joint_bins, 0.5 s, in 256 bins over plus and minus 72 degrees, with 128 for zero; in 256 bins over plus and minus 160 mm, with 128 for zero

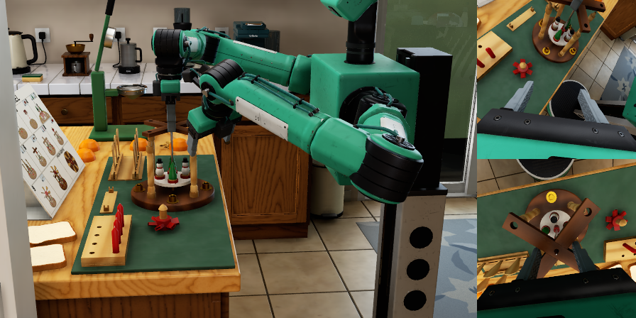R joints 104 18 -85 94 -76 98 78, 545 3 210, 0 0 -100, 0 100 0, 55. L joints 102 77 -81 122 124 -72 -12, 460 259 233, 11 -62 -78, -87 -44 23, 80. Torso joints 647. Base. Camera 529 1628 632, -9 -95 -30, -100 10 1

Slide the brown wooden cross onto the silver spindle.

126 128 127 129 126 126 128 104 128 128 128 128 128 128 128 185 128 128 128 128
